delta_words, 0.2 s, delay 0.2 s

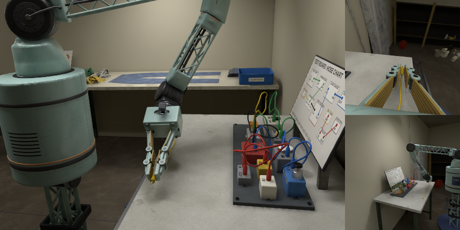R -77 433 792, -15 46 -88, -98 5 19, 12. Base. Camera 501, -2 31 95, 100 5 0

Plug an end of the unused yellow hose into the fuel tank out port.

R right 33 up 58 away 50 tipaway 5 cw 10 tipright 10 close 12
